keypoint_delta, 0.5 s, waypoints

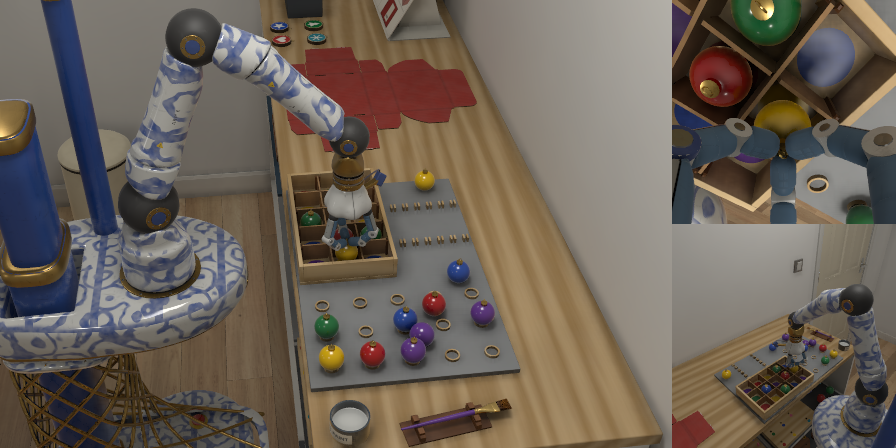R 21 1112 1317, -1 100 -1, 26 0 -96, 7, tips 0 -12 132, 9 5 132, -10 5 132. Base. Camera 1191, 0 63 78, 100 0 0

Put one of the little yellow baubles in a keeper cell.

R499512500503501493499501506t500503498i495497497m504498497 B500500500
